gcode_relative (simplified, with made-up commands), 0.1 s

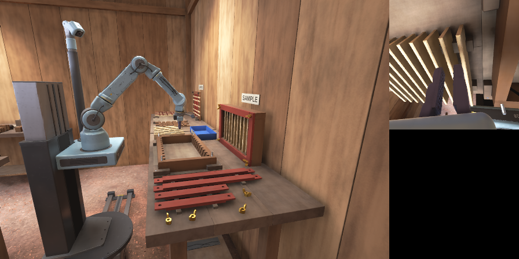R 573 142 105, 0 17 -99, 0 -99 -17, 14. Base. Camera 406 -1132 391, 20 95 -23, 98 -21 0

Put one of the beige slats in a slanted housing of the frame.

G91 G1 X1.6 Y-0.7 Z-3.3 A-1.1 B0.1 C0.0 S14.3
